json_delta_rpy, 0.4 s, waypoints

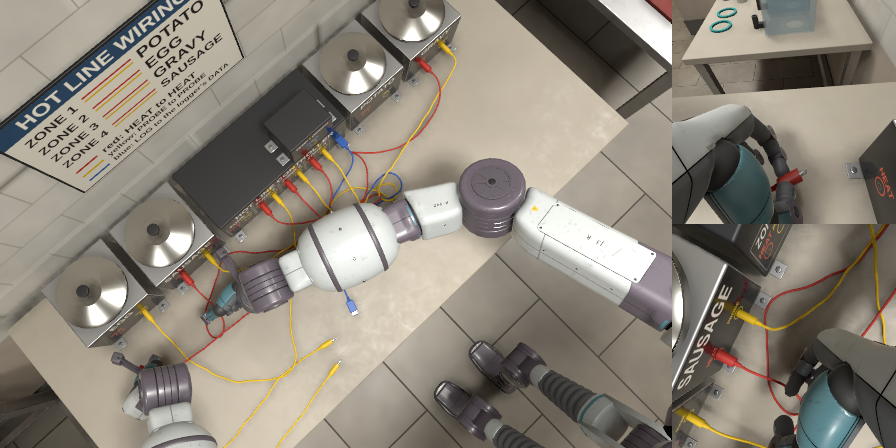R 768 343 84, 21 87 -45, 4 -47 -88, 14, tips 24 34 133, 26 83 135, 9 54 93. L 785 535 52, 40 -20 -89, 21 -93 30, 0, tips 29 -43 133, 31 -71 136, 9 -56 79. Base. Camera 550 151 1260, 13 -12 -98, -73 -68 -2

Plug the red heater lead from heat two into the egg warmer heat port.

{"right": {"position": {"x": -0.3, "y": 0.2, "z": -0.6}, "rotation": {"roll": -0.1, "pitch": -0.7, "yaw": 0.0}, "thumb": {"thumb_x": -0.1, "thumb_y": 0.1, "thumb_z": 0.0}, "index": {"index_x": 0.1, "index_y": 0.9, "index_z": -0.3}, "middle": {"middle_x": 0.0, "middle_y": 0.0, "middle_z": -0.3}}, "left": {"position": {"x": 47.8, "y": -7.5, "z": -8.0}, "rotation": {"roll": -2.2, "pitch": -1.2, "yaw": -16.4}, "thumb": {"thumb_x": 2.8, "thumb_y": -18.9, "thumb_z": -10.0}, "index": {"index_x": -0.6, "index_y": 16.4, "index_z": -9.6}, "middle": {"middle_x": 0.0, "middle_y": 0.9, "middle_z": -0.3}}, "base": {"forward": 0.0, "left": -0.4, "turn_left": 0.0}}
